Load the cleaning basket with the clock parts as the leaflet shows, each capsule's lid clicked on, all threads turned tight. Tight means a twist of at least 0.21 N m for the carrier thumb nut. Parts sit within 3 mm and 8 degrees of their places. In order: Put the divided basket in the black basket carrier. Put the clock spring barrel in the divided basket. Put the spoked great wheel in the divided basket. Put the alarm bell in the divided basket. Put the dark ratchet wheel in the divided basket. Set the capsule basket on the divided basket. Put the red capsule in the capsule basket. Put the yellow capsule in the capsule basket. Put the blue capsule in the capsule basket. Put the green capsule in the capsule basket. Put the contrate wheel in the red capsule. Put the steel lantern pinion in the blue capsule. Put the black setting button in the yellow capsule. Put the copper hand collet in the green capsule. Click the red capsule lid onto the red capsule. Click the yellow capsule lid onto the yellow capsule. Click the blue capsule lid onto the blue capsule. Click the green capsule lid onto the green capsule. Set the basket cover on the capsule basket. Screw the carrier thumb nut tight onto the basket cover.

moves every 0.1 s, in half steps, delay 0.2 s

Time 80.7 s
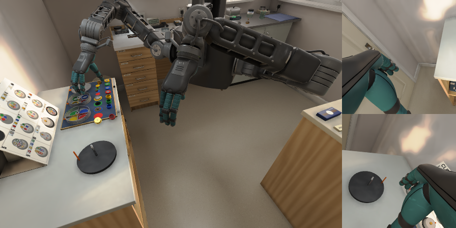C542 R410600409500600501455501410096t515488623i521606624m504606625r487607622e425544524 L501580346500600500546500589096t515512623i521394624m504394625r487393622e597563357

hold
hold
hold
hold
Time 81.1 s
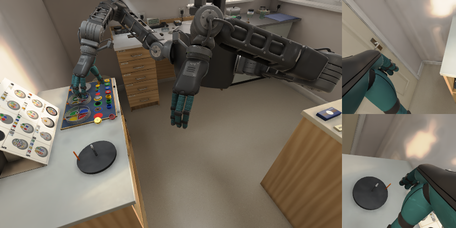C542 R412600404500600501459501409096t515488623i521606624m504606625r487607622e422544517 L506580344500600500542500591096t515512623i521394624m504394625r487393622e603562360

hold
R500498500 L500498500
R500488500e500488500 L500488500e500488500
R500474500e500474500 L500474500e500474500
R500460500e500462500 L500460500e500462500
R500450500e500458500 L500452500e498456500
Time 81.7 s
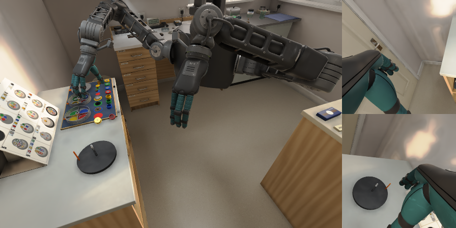C542 R412599404500600501459501409096t515488623i521606624m504606625r487607622e422544517 L506579345500600500542500591096t515512623i521394624m504394625r487393622e603562360

R500446500e500456500 L500448500e498452500
R500450500e500454500 L500450500e498454500
R500456500e500454500 L500456500e500456500
R500458500e500454500 L500458500e500456500
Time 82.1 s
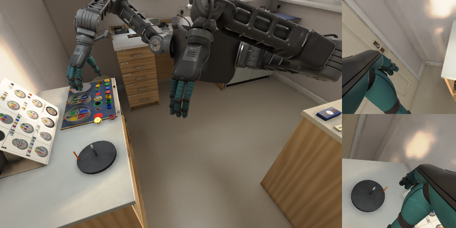C542 R412589404500600501459501409096t515488623i521606624m504606625r487607622e422535518 L506569345500600500542500591096t515512623i521394624m504394625r487393622e603553360

R500458500e500456500 L500456500e500454500
R500456500e500456500 L500454500e500454500
R500456500e500456500 L500456500e500456500
R500458500e500456500 L500460500e500458500
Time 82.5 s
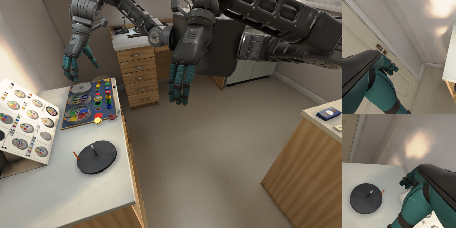C542 R412579404500600501459501409096t515488623i521606624m504606625r487607622e422525518 L506559345500600500542500591096t515512623i521394624m504394625r487393622e603543360

R500466500e500458498 L500468500e502462500
R500480500e500468498 L500480500e504472499
hold
hold
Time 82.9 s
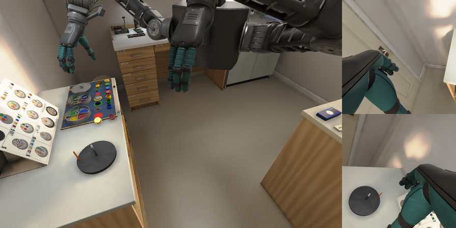C542 R412570404500600501459501409096t515488623i521606624m504606625r487607622e422516518 L506550345500600500542500591096t515512623i521394624m504394625r487393622e603534360

R500500500
hold
hold
R486520510500496500500t500505501i500495501m500495500r500495500
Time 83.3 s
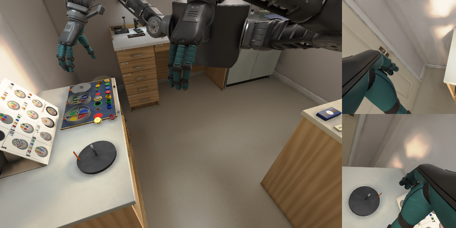C542 R412570404500600501459501409096t515488623i521606624m504606625r487607622e422514517 L506550345500600500542500591096t515512623i521394624m504394625r487393622e603532360

R470542520500492500500
R455562528500486500500t500504501i500496501m500495500r500495500
R446572532500482500500t500505501i500497500m500499500e481556532
R441582537500478500500t500501500i500499500m500499500e487552530
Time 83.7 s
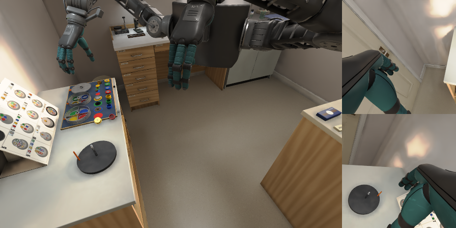C542 R409574406500600501462501408095t515492624i521601625m504602625r488602622e420518520 L506550345500600500542500591096t515512623i521394624m504394625r487393622e603532360

R440584540500478500500m500499500e492544527
R442584539500476502500e493540520
R439584538500476502500e489542515
R439584538500476500500e488542509
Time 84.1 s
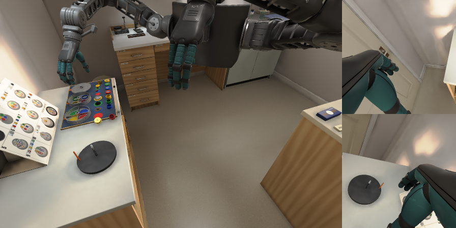C542 R398591414501600501476501403090t515494624i521599625m504601625r488600622e417530526 L506550345500600500542500591096t515512623i521394624m504394625r487393622e603532360

R440584540500474500500e486542503
R440586540500474502500
R439584538500474502500
R439584538500474502500
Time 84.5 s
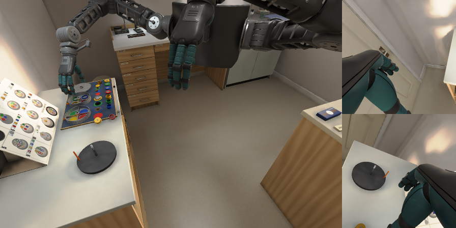C542 R385609422501600500494500400091t515494624i521600625m504600625r488600622e415539528 L506550345500600500542500591096t515512623i521394624m504394625r487393622e603533360

R440584540500474502500
R440584540500476502500
R441584537500478502500
R443580535500480500500
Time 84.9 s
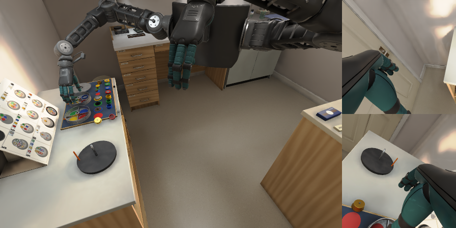C542 R372627430500600500513500401091t515494624i521600625m504600625r488600622e411549525 L506550345500600500542500591096t515512623i521394624m504394625r487393622e603532360

R449574533500482500500
R457560527500486502500
R468544520500490502500
R483524513500494502500
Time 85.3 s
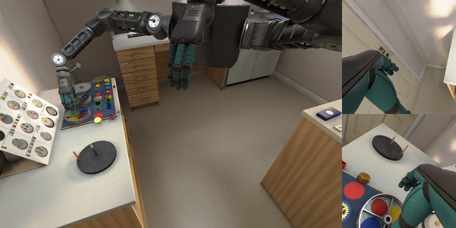C542 R360644438501600500528500404091t515494624i521600625m504600625r488600622e406560519 L506550345500600500542500591096t515512623i521394624m504394625r487393622e603532360

hold
hold
hold
hold
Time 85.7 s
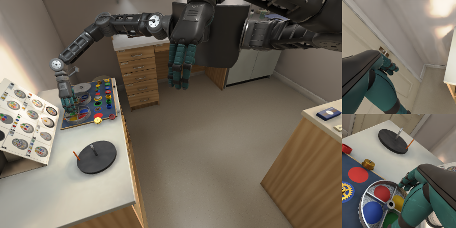C542 R356650441500600500533500406091t515494624i521600625m504600625r488600622e405564516 L506550345500600500542500591096t515512623i521394624m504394625r487393622e603532360

Rt500498500i501502500m500501500r500492500
Rt500496499i502504499m501503500r500465493
Rt500495499i502505499m502505500r502445471
Rt500496499i502504499m502505500r502455452
Rr503478455
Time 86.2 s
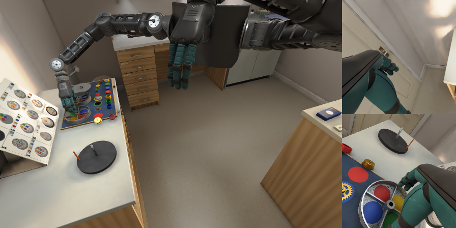C542 R356650440500600500533500406096t515491624i522603625m505602625r487574618e405564516 L506550345500600500542500591096t515512623i521394624m504394625r487393622e603532360

hold
hold
Rr500500497
hold
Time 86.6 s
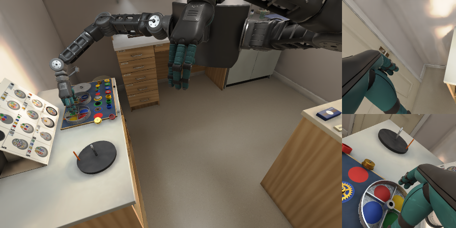C542 R356650440500600500533500406096t515488623i524606624m506606625r490540568e405564516 L506550345500600500542500591096t515512623i521394624m504394625r487393622e603532360

hold
R498514507t500505501i500494501m500495500
R495530512500500498500
R495542514t500505501m500495500
R497546511t500506501i500497500m500499500
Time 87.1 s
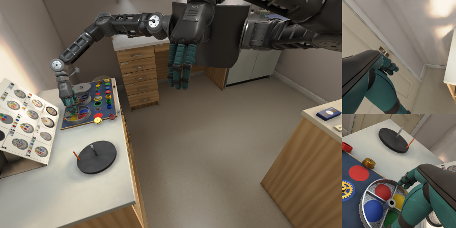C542 R356652441500600500533500406096t515491624i524602625m506603625r490540566e405564516 L506550345500600500542500591096t515512623i521394624m504394625r487393622e603532360

R497540505t500501500i500500501m500499500
R499536504i500501500
R506536507
Rt494504501
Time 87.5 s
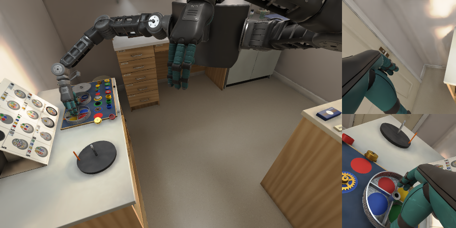C542 R354657442500600501532501405094t519492624i524600626m506600625r490540566e404567513 L506549344500600500542500591096t515512623i521394624m504394625r487393622e603532360

Rt493505501
R507532513493498496500t493506501
Rt493506501
Rt492507501
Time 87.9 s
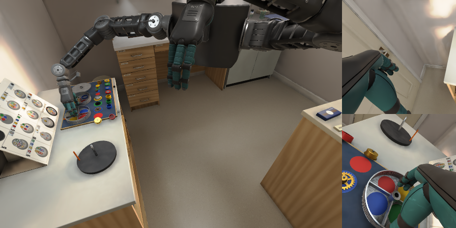C542 R354658442499600503532504405095t519490624i524600625m506600625r490540566e404567513 L506550344500600500542500591096t515512623i521394624m504394625r487393622e603532360

R507528513t492508501
R507514513t491508501
R505498511t491508501
R504486507
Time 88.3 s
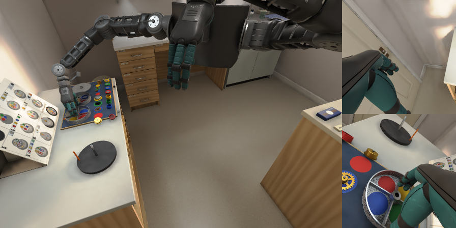C542 R354658442499600504531504405093t517492624i524600625m506600625r490540566e404567513 L506550344500600500542500591096t515512623i521394624m504394625r487393622e603532360

R502476500491500498500t495504501
R503478495494514500500t503498500
R507490494498530499500t505496500
R510500498498538499500t505496499
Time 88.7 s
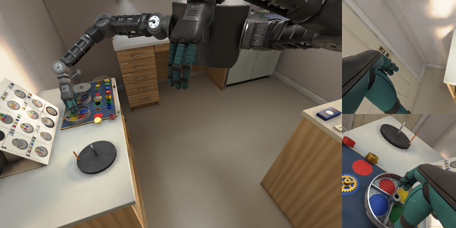C542 R355654443500600501531500405086t509498625i524600625m506600625r490540566e405565515 L506549345500600500542500591096t515512623i521394624m504394625r487393622e603533360

R509500496498538499500
R507500496500538500500
R507500494500538500500t501499500
R507498494500538500500
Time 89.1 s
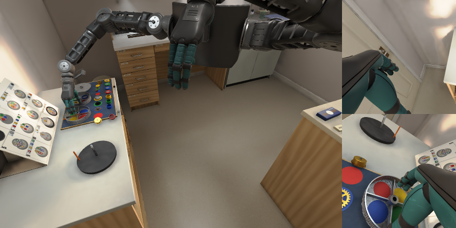C542 R357654442501600500504500400090t514495624i524600625m506600625r490540566e407560519 L506550345500600500542500591096t515512623i521394624m504394625r487393622e603532360

R507500496500538500500
R507500496500538500500
R507500494500538500500
R507500494500534500500
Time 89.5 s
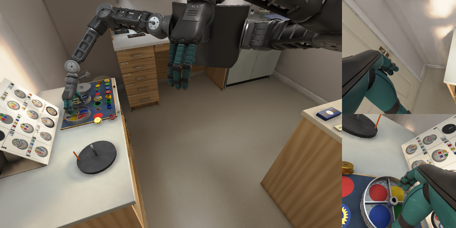C542 R358654441501600500476500403091t515494625i524600625m506600625r490540566e408554522 L506550345500600500542500591096t515512623i521394624m504394625r487393622e603532360

R505498497498530500500
R503498497498526500500e495462472
R503500497500522500500e496460468
R507500494500518498500
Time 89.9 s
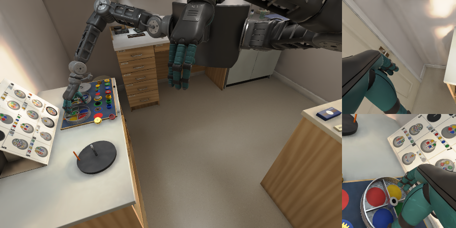C542 R360654441500600499453499412091t515494625i524600625m506600625r490540566e408547519 L506550345500600500542500591096t515512623i521394624m504394625r487393622e603532360

R505502497500516498500e498494490
R502500500500516498500
R502500500500518500500
R505500497500526500500
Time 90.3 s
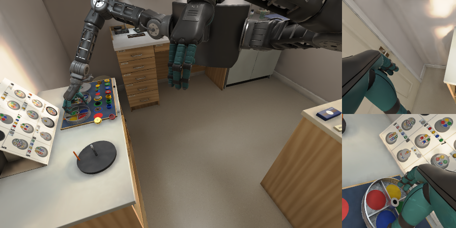C542 R361654440500600500442500418091t515494625i524600625m506600625r490540566e407542515 L506549345500600500542500591096t515512623i521394624m504394625r487393622e603532360

R507502496500534500500
R507500496500538500500
R507500494500540500500
R507500494500540500500
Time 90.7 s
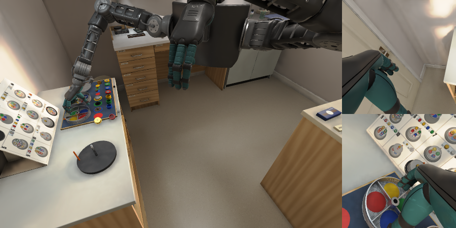C542 R362654439501600499427500432091t515494625i524600625m506600625r490540566e408547520 L506550345500600500542500591096t515512623i521394624m504394625r487393622e603532360

R507500496500538500500
R509500496500538500500
R509500496500534500500
R505500497500522500500
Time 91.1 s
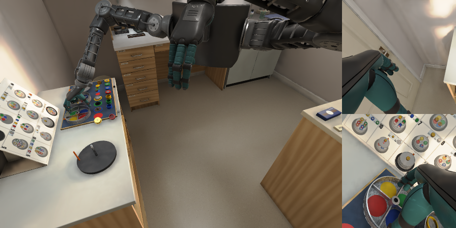C542 R363654438500600499411500455091t515494625i524600625m506600625r490540566e408551521 L506550345500600500542500591096t515512623i521394624m504394625r487393622e603532360

hold
R500500500
hold
R502506500
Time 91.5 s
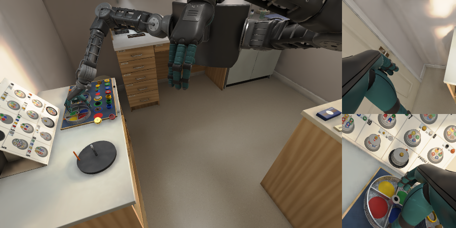C542 R364653438500600499405499468091t515494625i524600625m506600625r490540566e407554520 L506550345500600500542500591096t515512623i521394624m504394625r487393622e603532360

R503522503
R503536505502500501500
R503538503
R500530500
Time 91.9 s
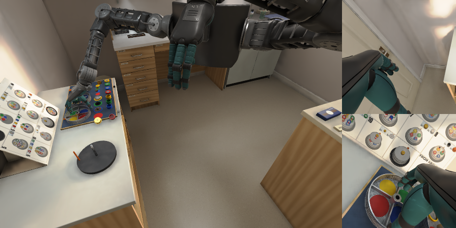C542 R364656438500600499405500468091t515494625i524600625m506600625r490540566e407555519 L506550345500600500542500591096t515512623i521394624m504394625r487393622e603532360

R500518500
R498506500
hold
hold
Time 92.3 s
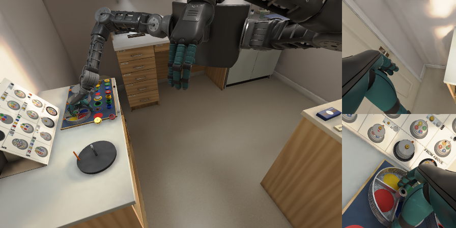C542 R365662438499600500405499468091t515494625i524600625m506600625r490540566e406559518 L506550345500600500542500591096t515512623i521394624m504394625r487393622e603532360

Rt500504500i500494500m500495500
hold
Rt500504500i500495500m500495500
Rt500504500i500495500m500495500
Rt500504500i500495500m500495500
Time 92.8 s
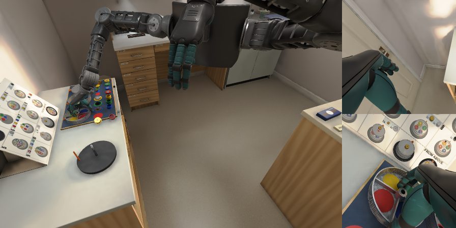C542 R364662438499600500405499468083t515497625i524595625m506596625r490540566e406559518 L506550345500600500542500591096t515512623i521394624m504394625r487393622e603532360

Rt500504500i500495500m500495500
Rt500503500i500499500m500495500
Rt500499500i500499500m500499500
Rt500513500i499493500m500494499r500500499
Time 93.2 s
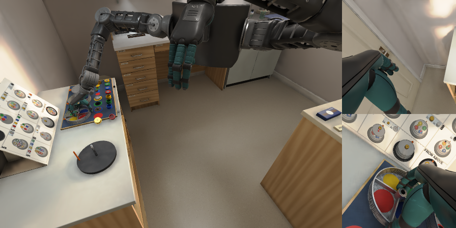C542 R364662438499600500405499468074t515501625i524590625m506590625r490540566e406559518 L506550345500600500542500591096t515512623i521394624m504394625r487393622e603532360

R502500500t501526499i499487500m500489499r500500497
R502496500t501534497i499483500m500485498
R502478500t501532497m500484498r500500497
R504458493t501532496i498481499m500482497r500500497
R516442475
R534438454i497484499r500500497
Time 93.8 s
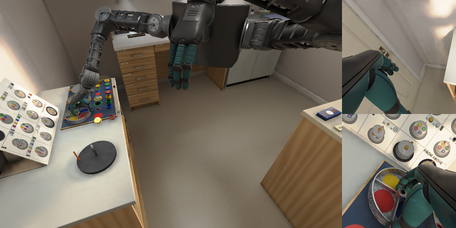C542 R365659438500600500405500468069t515504625i525588626m506589625r490540562e406558518 L506550345500600500542500591096t515512623i521394624m504394625r487393622e603532360

R554450435500498500500
R564466424t502532496i497488499m502481497r500501497
R568476419
R568478417500500500500
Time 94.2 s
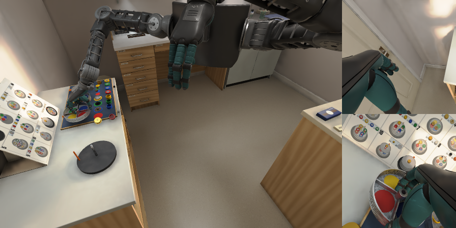C542 R374649428500600500406500467067t515505625i525584626m504590625r490540559e406557518 L506550345500600500542500591096t515512623i521394624m504394625r487393622e603532360

R568478417i497487499r500501499
R568478419
R568478419
R566478418m503481497r500501499
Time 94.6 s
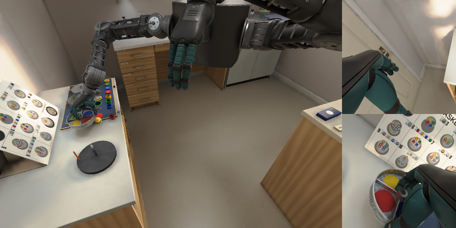C542 R388644411500600500405500467067t515505625i525584626m504590625r490542557e404572510 L506550345500600500542500591096t515512623i521394624m504394625r487393622e603532360

R564480420
R560480427
R551484440500498500500
R538486453
